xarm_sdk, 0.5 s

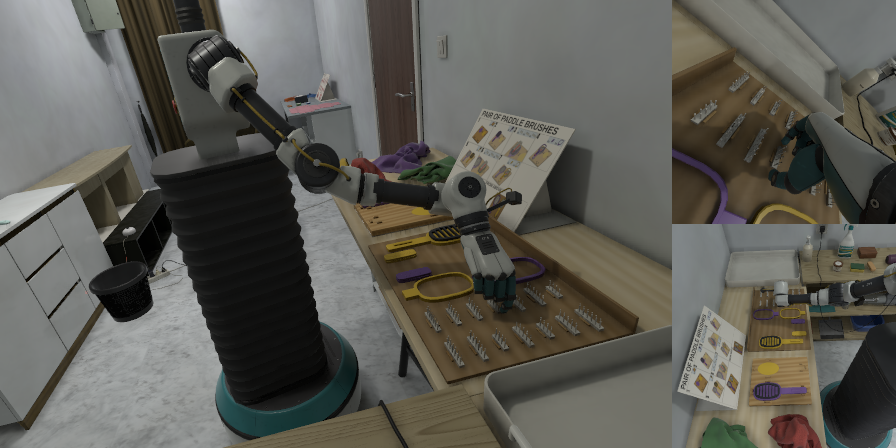R 388 -665 31, 0 0 -100, -20 -98 0, 27, tips 15 18 124, 16 76 125, 6 43 74, -10 40 66, -21 39 59. Base. Camera -71 -1140 525, 28 86 -42, 92 -36 -14
arm.set_servo_cartesian([387.7, -664.9, 31.1, 179.9, 0.0, -11.6])
arm.set_gripper_position(242)
arm.move_thumb(15.3, 17.6, 124.5)
arm.move_index(15.6, 76.5, 124.8)
arm.move_middle(6.3, 43.2, 74.3)
arm.move_ring(-10.0, 40.3, 66.2)
arm.move_little(-21.4, 39.0, 59.5)
base.move(0.0, 0.0, 0.0)

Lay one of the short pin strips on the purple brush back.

arm.set_servo_cartesian([386.3, -665.8, 30.6, 179.9, 0.0, -11.0])
arm.set_gripper_position(181)
arm.move_thumb(15.3, 22.6, 124.4)
arm.move_index(15.5, 72.5, 125.8)
arm.move_middle(5.5, 43.2, 74.5)
arm.move_ring(-10.0, 40.3, 66.7)
arm.move_little(-20.7, 39.0, 59.4)
base.move(0.0, -0.1, 0.0)
